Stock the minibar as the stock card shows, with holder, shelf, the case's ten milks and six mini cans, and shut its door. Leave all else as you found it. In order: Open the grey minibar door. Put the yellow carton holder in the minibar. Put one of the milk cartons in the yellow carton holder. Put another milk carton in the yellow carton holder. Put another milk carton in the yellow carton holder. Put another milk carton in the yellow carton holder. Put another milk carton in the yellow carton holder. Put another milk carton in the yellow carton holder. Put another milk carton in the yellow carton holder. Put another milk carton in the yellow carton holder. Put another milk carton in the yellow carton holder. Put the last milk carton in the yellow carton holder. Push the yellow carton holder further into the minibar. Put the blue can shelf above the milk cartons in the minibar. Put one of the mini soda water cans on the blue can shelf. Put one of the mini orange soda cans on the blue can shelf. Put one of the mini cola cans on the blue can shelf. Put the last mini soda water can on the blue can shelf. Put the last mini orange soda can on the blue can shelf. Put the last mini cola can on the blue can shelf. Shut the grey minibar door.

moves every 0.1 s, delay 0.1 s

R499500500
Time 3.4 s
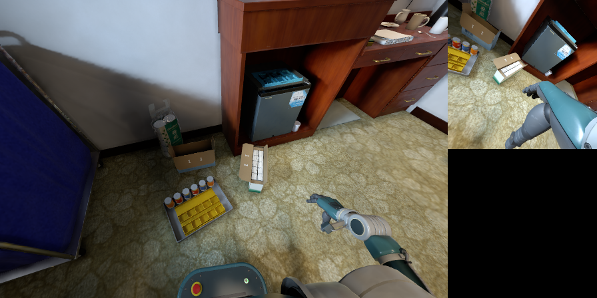C550 R595674304500600500489500599096t515488623i521606624m504606625r487607622l472604602e595606201 E493550

E508500
E527501
E556502
E588502
E616503
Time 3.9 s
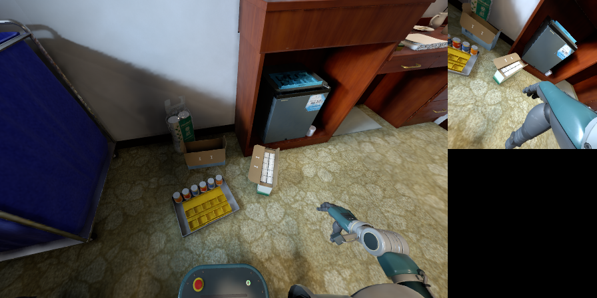C550 R604674290500600500504500600096t515488623i521606624m504606625r487607622l472604602e590606187 E501550

E638503
E653504
E658504
E654504
E641504
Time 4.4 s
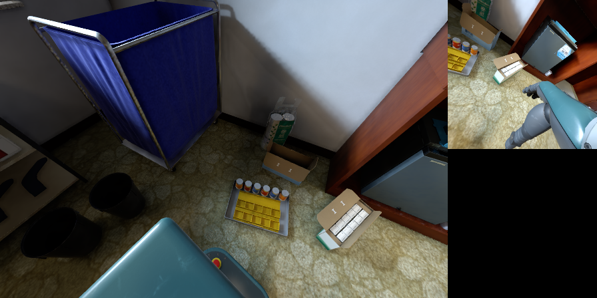C551 R616674198500600500572500569096t515488623i521606624m504606625r487607622l472604602e535605134 E545551

E620503
E592503
E558502
hold
hold
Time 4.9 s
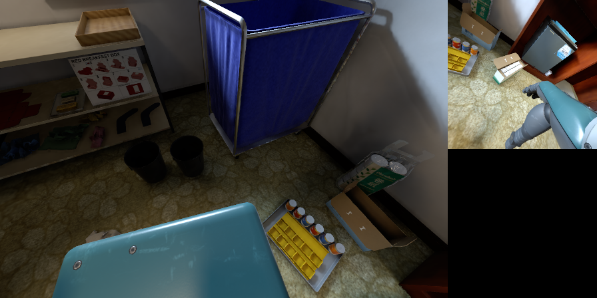C552 R582674141500600500598500521096t515488623i521606624m504606625r487607622l472604602e479605129 E577552

hold
hold
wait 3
E494499
E480497
E459495
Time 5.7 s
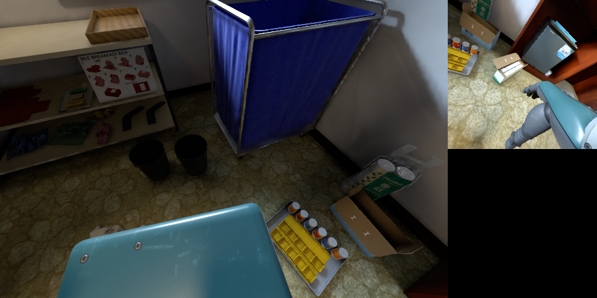C552 R581674140500600500598500520096t515488623i521606624m504606625r487607622l472604602e478605129 E577552

E435492
E411489
E389487
E369484
E352482
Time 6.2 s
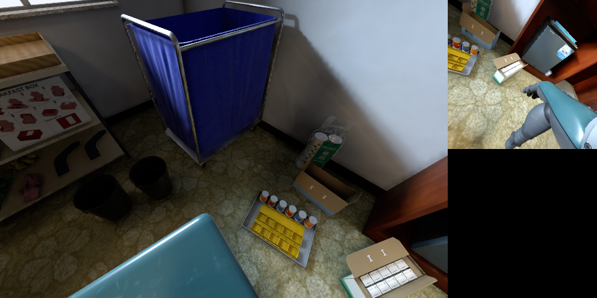C549 R610675182500600500581500559096t515488623i521606624m504606625r487607622l472604602e521606129 E553549

E338480
E328479
E321479
E318479
E319479
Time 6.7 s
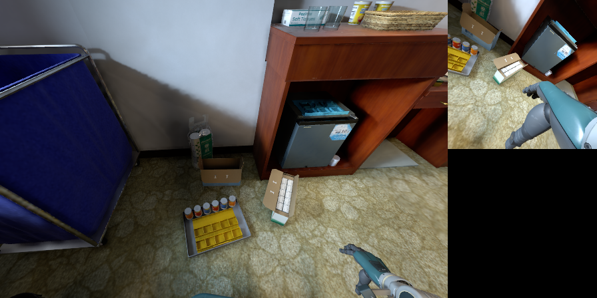C543 R604677288500600500504500600096t515488623i521606624m504606625r487607622l472604602e590608186 E501543

E324479
E333480
E345481
E361483
E380485
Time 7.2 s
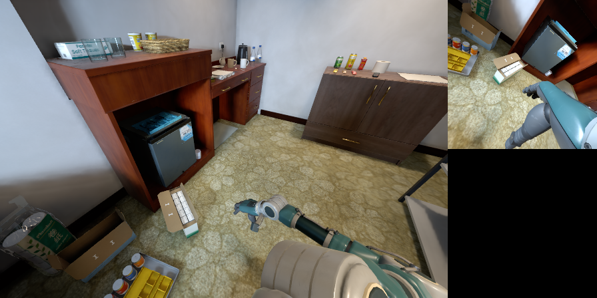C537 R514679349500600500423500563096t515488623i521606624m504606625r487607622l472604602e587611277 E448536

E401488
E424491
E449494
hold
hold
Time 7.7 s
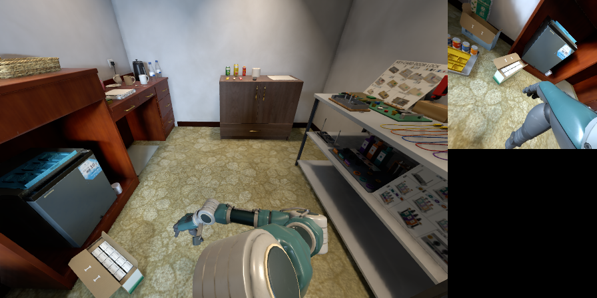C534 R457681344500600500402500522096t515488623i521606624m504606625r487607622l472604602e555612312 E421533

hold
hold
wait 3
E504500
E521498
E550496
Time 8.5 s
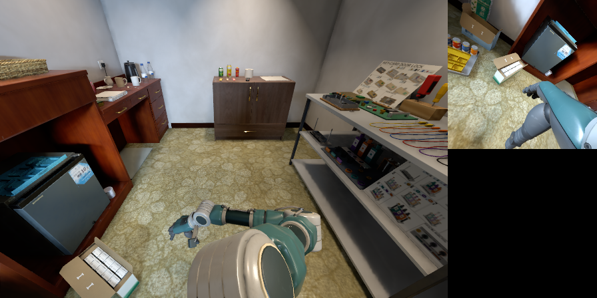C534 R455681343500600500402500520096t515488623i521606624m504606625r487607622l472604602e554612312 E421533

E583493
E613490
E635489
E648488
E649488
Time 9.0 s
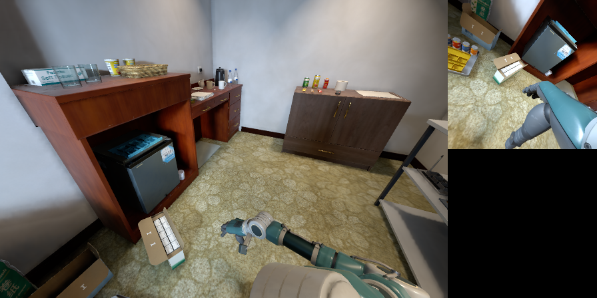C531 R519682348500600500425500566096t515488623i521606624m504606625r487607622l472604602e589613272 E451530

E639488
E619490
E589492
E554495
hold
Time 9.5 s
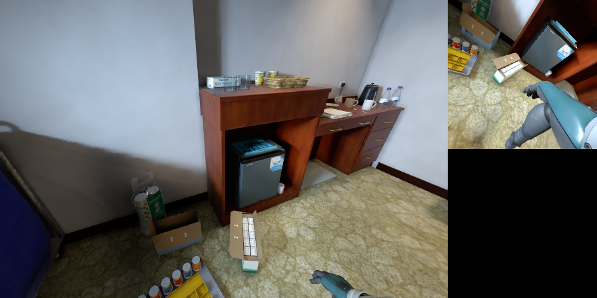C528 R589683308500600500482500598096t515488623i521606624m504606625r487607622l472604602e597615205 E489527

hold
hold
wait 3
E499502
E485517
E459543
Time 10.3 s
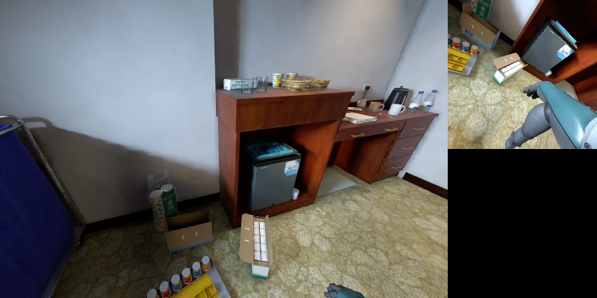C527 R593683303500600500488500599096t515488623i521606624m504606625r487607622l472604602e596615200 E492527

E434569
E425578
E439564
hold
hold
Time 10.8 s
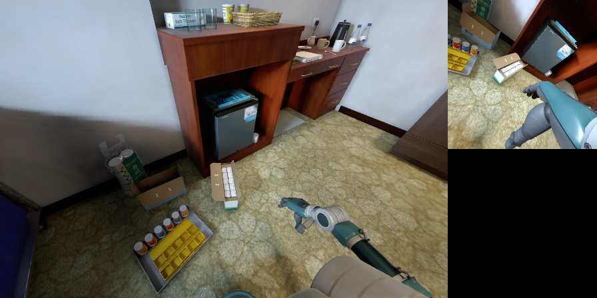C545 R567676330500600500460500591096t515488623i521606624m504606625r487607622l472604602e599608232 E475545

hold
hold
hold
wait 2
R487497519501507509500t500505501i500495501m500494500r500495500l500496502
R474496538501513518500t500511501i500489501m500489500r500489500l500492504
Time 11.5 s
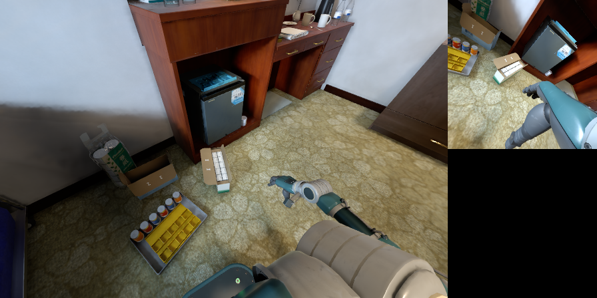C549 R561675334500600500455500589096t515488623i521606624m504606625r487607622l472604602e599606238 E472548

R469496545501516522500t500511501i500488501m500488500r500488500l500492504
R469496544502516522500t500513500i500488500m500488500r500488500
R468495544502516522500t500512500i500489500m500488500r500488500l501494503
R470496541502515521500t500512500i500489500m500488500r500488500l501490503
R481497525502510513500t500513500i500489500m500488500r500488500l500486502
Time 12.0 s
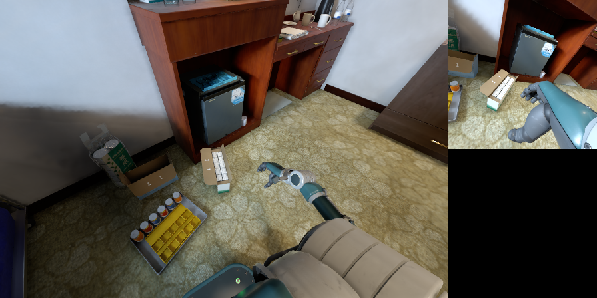C549 R545673357464593508484485598070t515504624i521589626m504590625r488590622l472595607e586621251 E472548

R494499508t500512500i500488500m500488500r500488500l500485501
Rt500510500i500488500m500488500r500488500l500489500
R500499499500500500500t500509500i500488500m500488500r500488500l500488500
Rt500509500i500487500m500488500r500488500l500488500
Rt500510500i500494500m500489500r500490500l500488500
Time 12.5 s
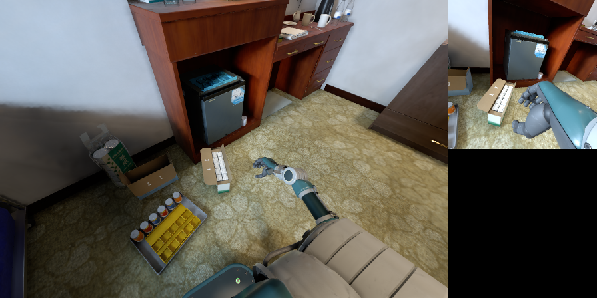C549 R540672364454588513494483598035t515521624i521571626m504571625r488571622l472575609e581626254 E472548

Rt500510500i500494500m500494500r500494500l500495500
Rt500503499i500496499m500498499r500497500l500496500
Rt500499500i500498500m500499500l500499500 B501498501
Rt500501500i500499500l500498500 B504493504
Rt501514496i500493498m500496499 B507487508
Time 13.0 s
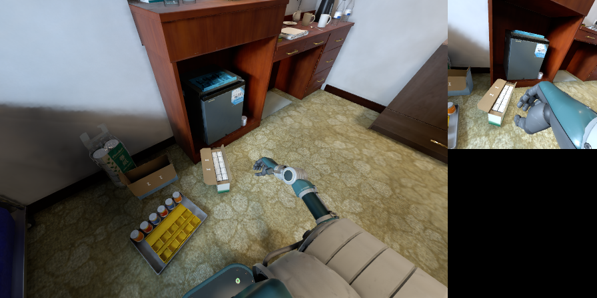C548 R540672364454588513494483598015t515530624i521561625m504561625r488561622l472563609e581626254 E472548

Rt500503500i500499500m500499500 B511480511
Ri500501500m500501500l500501500 B515474514
R500500500m500502501l501500500 B518469518
Rt500498501m500501500 B521465521
B523460523
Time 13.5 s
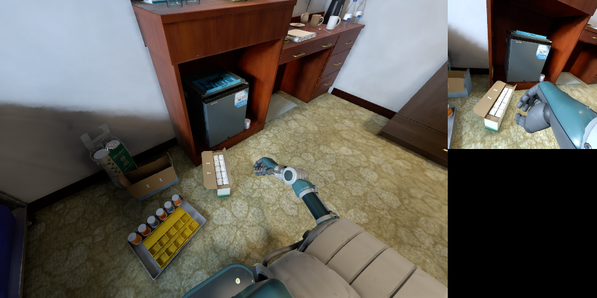C548 R540672364454588513494483598012t515534624i521560625m504560625r488561622l472563609e581625254 E472548

B526456525
B528452528
Rl499500500 B530450530
B531448531
B532446531
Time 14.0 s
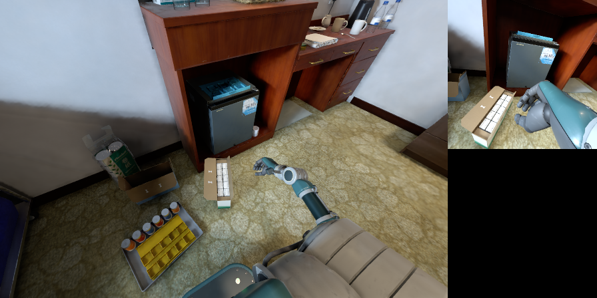C549 R540672364454588513494483598012t515533624i521561625m504560625r488561622l473563609e581625254 E472548

B532445531
B532445532
B532446532
B531447531
B530449529
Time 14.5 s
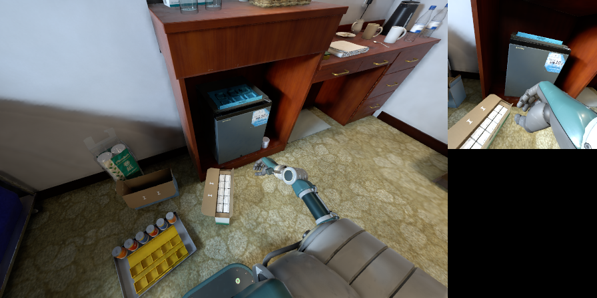C549 R540672364454588513494483598012t515533624i521561625m504560625r488561622l472563609e581625254 E472548

B528452528
B526455526
B524459524
B521464521
B518469518
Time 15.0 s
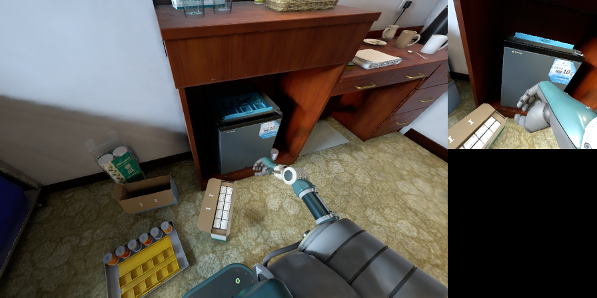C549 R540672364454588512494483598012t515533624i521561625m504560625r488561622l472563609e581625254 E472548

B515473515
B512479512
B509485509
B505491505
hold
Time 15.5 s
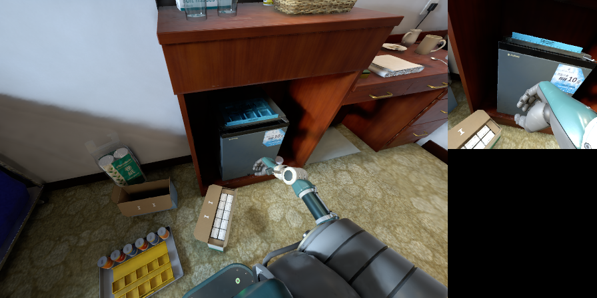C549 R540672363454588512494483598012t515533624i521561625m504560625r488561622l472563609e581625253 E472548

hold
hold
hold
hold
hold
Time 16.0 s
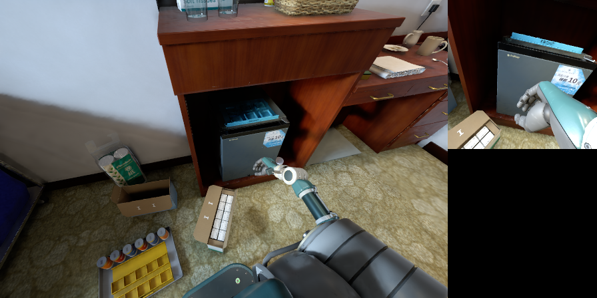C549 R540672364454588512494483598012t515533624i521561625m504560625r488561622l472563609e581625254 E472548

hold
R500501499
R500505499e500505501
R499510499e500511501
R499515500e501517501
R499519500e501520501
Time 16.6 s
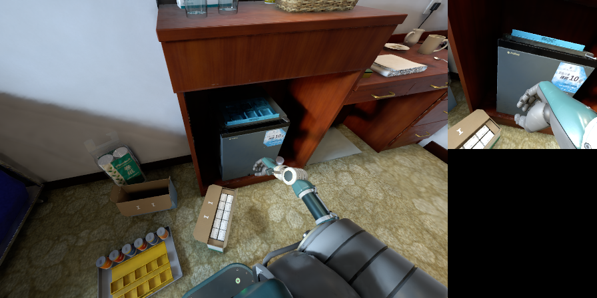C549 R540673364454588512494483598012t515533624i521561625m504560625r488561622l472563609e581625254 E472548

R500523500e500522501
R500526499e499522501
R500524499e499521500
R499520499e500520501
R499519500e500520501
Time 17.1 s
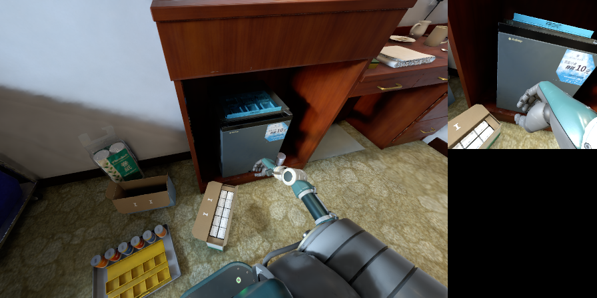C549 R540674364454588513494483598012t515533624i521561625m504560625r488561622l472563609e581625254 E472548

R500520500e500520501
R500519499e500520500
R500518499e501520500
R499519499e501520501
R499521500e500520501
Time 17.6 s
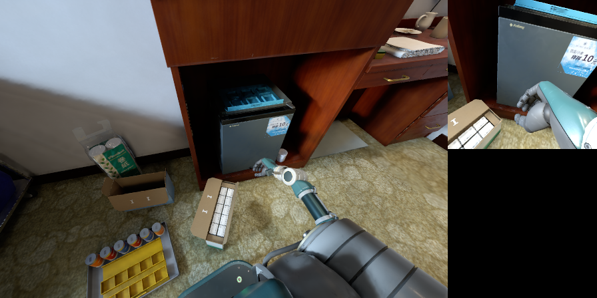C549 R540674364454588513494483598012t515533624i521561625m504560625r488561622l472563609e581625254 E472548

R500520500e500520501
R500519499e500520500
R500518499e500520500
R500519500e500520501
R499519500e500520501
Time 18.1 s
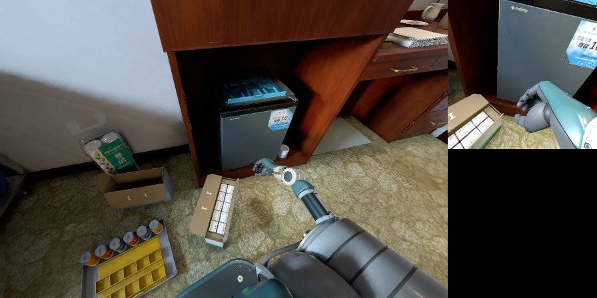C549 R540674364454588512494483598012t515533624i521561625m504560625r488561622l472563609e581625254 E472548

R499519500e501520501
R500519499e501520500
R500520499e500520500
R500519500e500520500
R500519500e500520501
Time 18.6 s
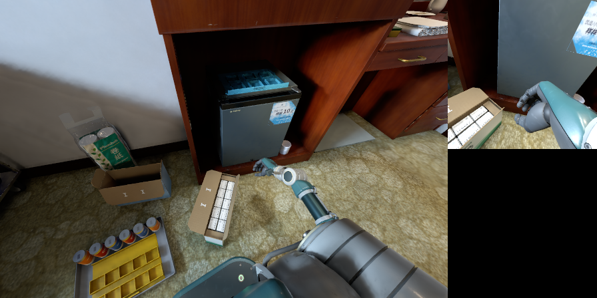C549 R540674364454588512494483598012t515533624i521561625m504560625r488561622l472563609e581625254 E472548

R500517500e501520500
R499514499e501520500
R500509499e501514500
R500504500
hold
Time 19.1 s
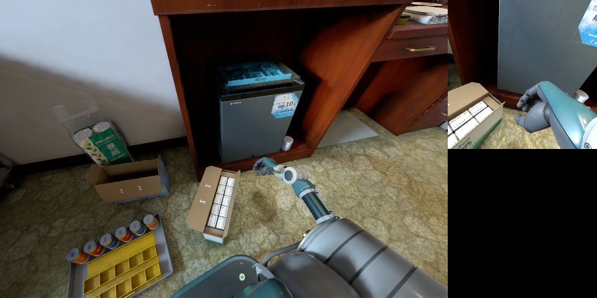C549 R540672364454588513494483598012t515533624i521561625m504560625r488561622l472563609e581625254 E472548

hold
hold
hold
R491526503
R483551506
R481560506
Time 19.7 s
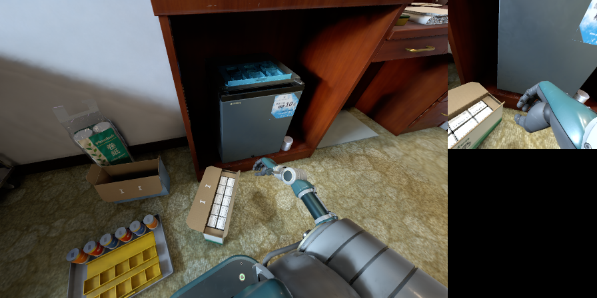C548 R539677365454588513494483598012t515533624i521561625m504560625r488561622l472563609e579627255 E472548

R484556505
R488553503
R492551503
R495547502
R494541502
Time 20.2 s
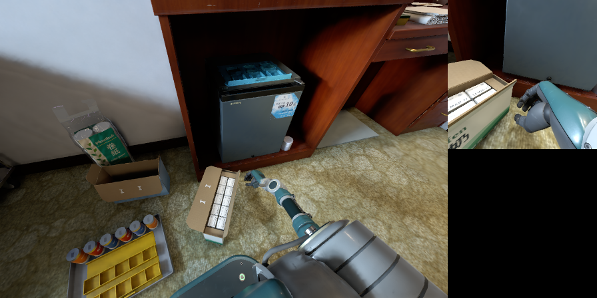C549 R531707367453588512494483598012t515533624i521561625m504560625r488561622l472563609e566633265 E472548

R491529502501500499500
R488518503
R487510503
R486506503
R485503503
